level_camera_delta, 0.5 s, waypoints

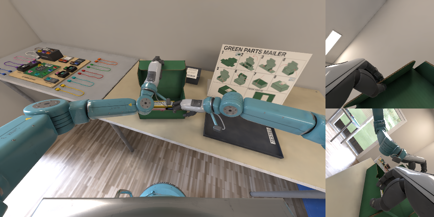R 86 433 314, -28 92 28, -90 -35 26, 37, tips 15 21 124, 21 73 125, 4 73 125. L -6 279 479, 26 27 93, 0 96 -28, 0, tips 15 -39 123, 21 -52 124, 5 -55 125. Base. Head 0 52. Camera 1318, 0 79 62, 100 0 0

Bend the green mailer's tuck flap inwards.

R501506500498500499499t500500500i500500500m500497500 L502487463475487507503t500502500i500499499m500498500 B500500500
